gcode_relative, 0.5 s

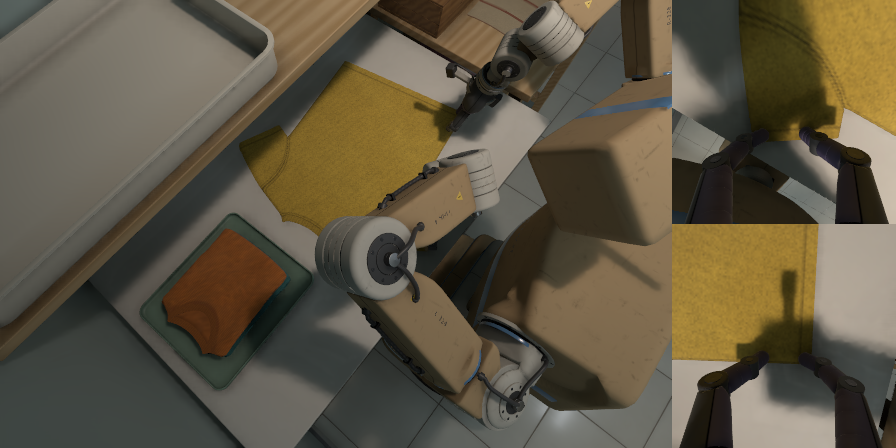R 369 -200 22, 25 3 -97, 13 -99 0, 34, tips 0 -25 146, 0 25 147. L 266 67 22, 0 0 -100, 61 -79 0, 34, tips 0 26 146, 0 -25 146. Base. Camera 194 380 826, 27 -24 -93, -78 -63 -6

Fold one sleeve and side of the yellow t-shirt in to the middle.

T1 G91 G1 X1.6 Y-0.2 Z-4.9 A0.0 B0.0 C0.0 S34.0
T2 G91 G1 X0.4 Y-0.2 Z-5.6 A0.0 B0.0 C0.0 S34.5
